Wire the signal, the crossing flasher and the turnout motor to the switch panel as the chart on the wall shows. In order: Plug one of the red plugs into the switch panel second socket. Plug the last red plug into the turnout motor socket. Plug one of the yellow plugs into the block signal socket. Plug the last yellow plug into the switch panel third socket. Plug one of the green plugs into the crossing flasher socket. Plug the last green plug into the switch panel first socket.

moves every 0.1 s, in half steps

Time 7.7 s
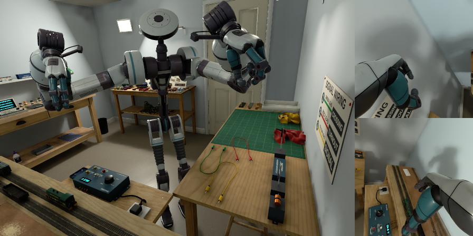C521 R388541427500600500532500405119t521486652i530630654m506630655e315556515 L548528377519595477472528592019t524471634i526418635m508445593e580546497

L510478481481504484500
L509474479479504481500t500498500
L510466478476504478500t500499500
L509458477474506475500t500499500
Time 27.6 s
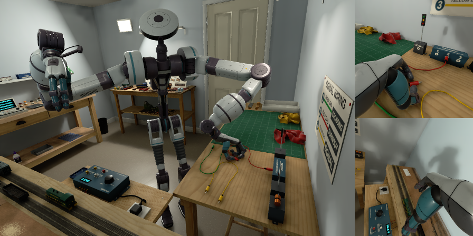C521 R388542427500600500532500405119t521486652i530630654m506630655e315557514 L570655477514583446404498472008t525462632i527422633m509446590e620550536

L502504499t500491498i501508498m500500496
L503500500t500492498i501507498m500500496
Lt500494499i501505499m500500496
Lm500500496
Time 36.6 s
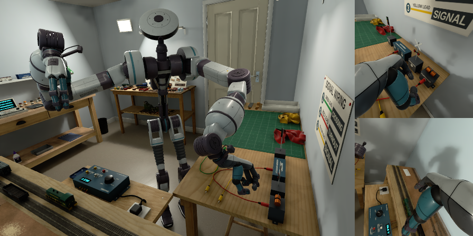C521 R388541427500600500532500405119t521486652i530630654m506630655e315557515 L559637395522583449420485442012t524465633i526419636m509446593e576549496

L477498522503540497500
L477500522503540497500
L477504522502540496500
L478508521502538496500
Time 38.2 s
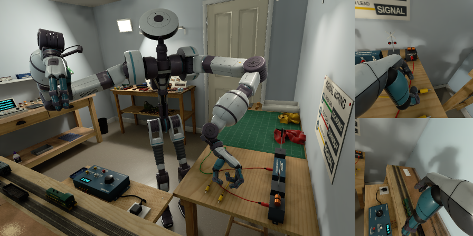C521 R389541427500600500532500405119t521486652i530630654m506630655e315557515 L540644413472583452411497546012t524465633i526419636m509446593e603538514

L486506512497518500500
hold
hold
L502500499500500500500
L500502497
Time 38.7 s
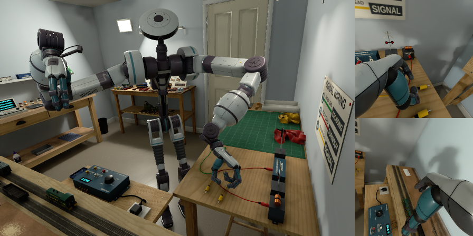C521 R388541427500600500532500405119t521486652i530630654m506630655e315556515 L538645414470583453414497551012t524465633i526419636m509446593e604538515

L493508485
L485516473
L482522466500498500500
L482526466
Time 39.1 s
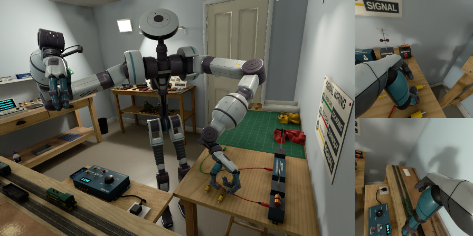C521 R388541427500600500532500405119t521486652i530630654m506630655e315556515 L535648409470583453414497550012t524465633i526419636m509446593e601541512

L485530473500498500500
L491534484e477520482
L496530493
L497522497
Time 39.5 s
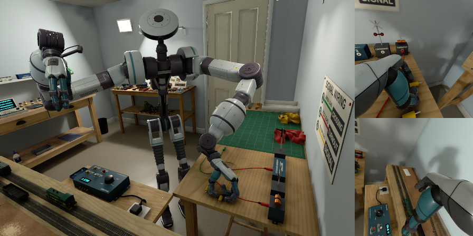C521 R388541427500600500532500405119t521486652i530630654m506630655e315556515 L534655406470583453413497550012t524465633i526419635m509446593e596545508

L499512498
hold
hold
hold
L500506500t500499500i500501500
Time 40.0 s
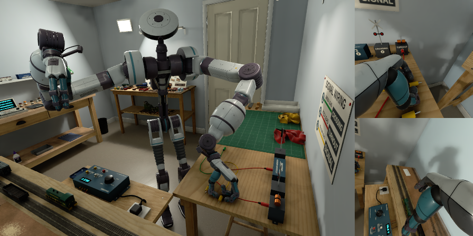C521 R388542427500600500532500405119t521486652i530630654m506630655e315556515 L534655406471583453413498550012t524465633i526419635m509446593e595546508

L500504500t500496500i500505500
hold
hold
Lt499498501i500504501
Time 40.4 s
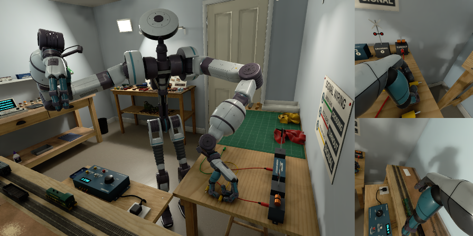C521 R388541427500600500532500405119t521486652i530630654m506630655e315557515 L534655406470583453413497550006t525462633i526424635m509446593e596546508

Li500504501
Lt499498500i500504500
Lt500497500i501505500
Lt500496500i501505500
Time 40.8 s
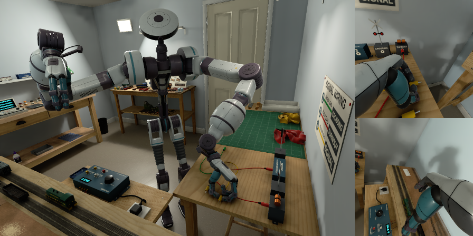C521 R388541427500600500532500405119t521486652i530630654m506630655e315556515 L533655406470583453413497550002t525459633i527429635m509446593e596546508

Li501505500
Lt499499499i500502499
Lt500494498i501506497m500500497
L502502499t500489495i501510494m500501496
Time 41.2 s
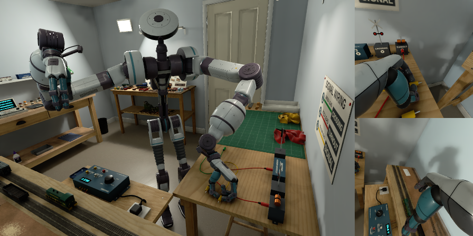C521 R388541427500600500532500405119t521486652i530630654m506630655e315556515 L534655406470583453413497550000t525458633i528431635m509446591e596546508

L500488500t501488495i502511494
L497470503m500500496
L482456515t501490496i502509495m500500496
L461454535t500494498i501506497m500500496
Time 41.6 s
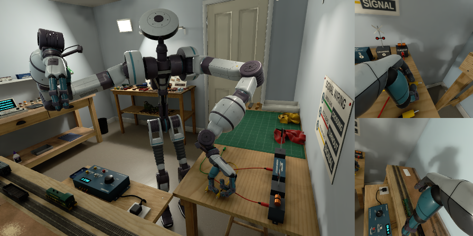C521 R389541427500600500532500405119t521486652i530630654m506630655e315556515 L531649408470583453413497550000t524458633i528431635m509446586e597543509

L440460553i501505498m500500496e498478494
L428464563t501493497i501506497m500500496e492480491
L423468573t501492497i501508496m500500496e489488491
L428468579t502491496i502509495m500500496e491490492
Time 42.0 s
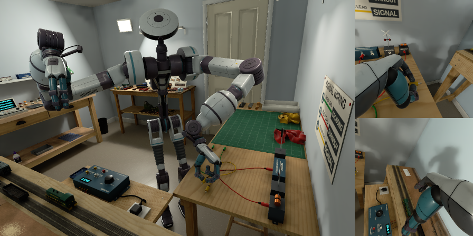C521 R388541427500600500532500405119t521486652i530630654m506630655e315556515 L517641421471583452413498550000t524457633i527431635m509446582e596539508

L438468588t502490496i502510495m500499497e496490495
L453468597t502489495i502511494e504490502
L470466601m500498499e513488510
L484464602501498502500e519488516
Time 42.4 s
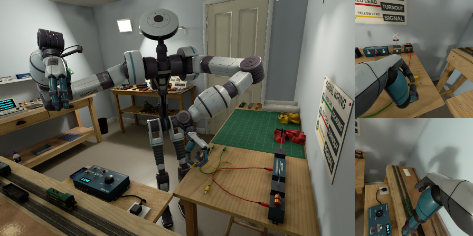C521 R388541427500600500532500405119t521486652i530630654m506630655e315557515 L509634441471583452413498550000t524457633i527432635m509445579e597537508

L504460598501486502500e521492519
L523456590503472503500e521496519
L542454577503464503500e526494522
L557452565505462503500
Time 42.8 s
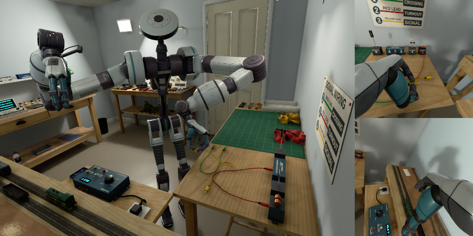C521 R388542427500600500532500405119t521486652i530630654m506630655e315557515 L515624459478583448405495532000t524457633i527432635m509444579e602536512

L569450554504460502500
L575452549503458503500e538482539
L583460545503458503500e531458534
L587466542503460503500e535454539
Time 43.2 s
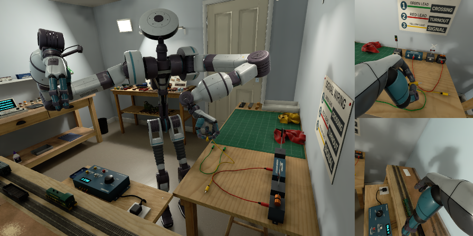C521 R389541427500600500532500405119t521486652i530630654m506630655e315557515 L532615468491583445400492504000t524457633i527432635m509444579e609531520

L592480535503460503500e541476549
L595494532503458503500e546500558
L600502526501458504500e544506562
L602510524501458504500e543508563
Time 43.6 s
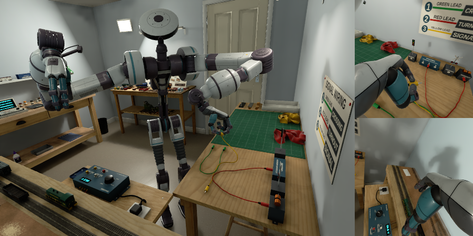C521 R388541427500600500532500405119t521486652i530630654m506630655e315557515 L552613474504583445404488476000t524457633i527432635m509444579e619528532

L600514523500460503500t501491496i502509495
L596516521500460503500i502508496
L593528521500460503500t501493497i502507496
L592538517500460503500t501494498i501506497m500500499
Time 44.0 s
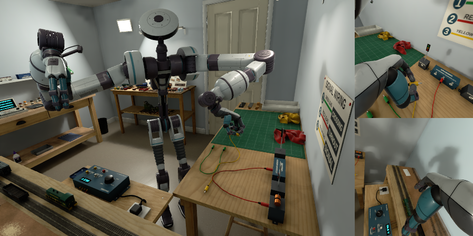C521 R388541427500600500532500405119t521486652i530630654m506630655e315557514 L572618478517583447414486450000t524458633i528431636m509444579e627531545

L587550513500460503500t500495498i500505497e517522538
L580560508498460504500e510526528
L573566506497460503500t501494497i501506497e505532519
L570572506497460503500t501493497i501507496m500500501e504538515
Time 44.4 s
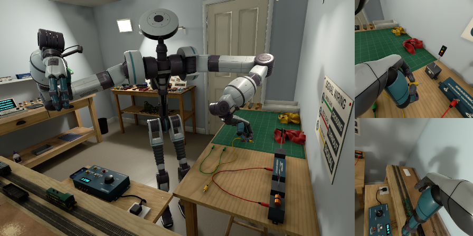C521 R389542427500600500532500405119t521486652i530630654m506630655e315557515 L589631480529583453433483428000t524458633i527431636m509444578e630537552

L569572502497462503500t502491496i502508495e502536509
L567572502497462503500t502490496i502509495e500534506
L561564495497466503500t502489495i502510494
L554550486497470503500i502511494
